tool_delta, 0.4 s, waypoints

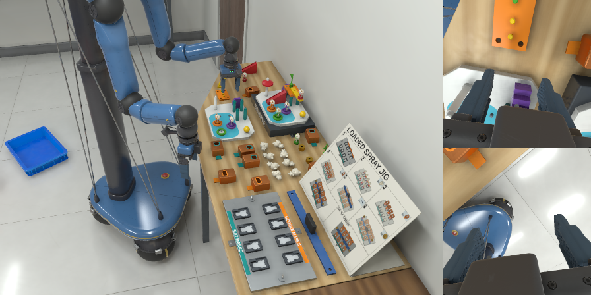R -105 992 1069, 0 100 0, -23 0 -97, 94. L 54 1014 1641, 0 100 -1, 98 0 22, 60. Base. Camera 1894, 1 64 76, 100 -1 0

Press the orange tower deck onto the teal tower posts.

R500500500 L568481520500500498510
